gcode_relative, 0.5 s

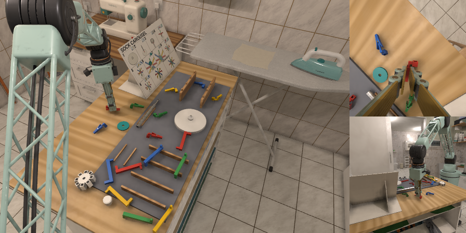R 855 247 887, -13 -11 -99, 88 44 -17, 9. Base. Camera 70 -247 1726, 68 15 -72, 24 -97 3

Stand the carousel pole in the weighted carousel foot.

G91 G1 X-1.9 Y2.6 Z-7.4 A0.0 B0.3 C1.7 S0.3
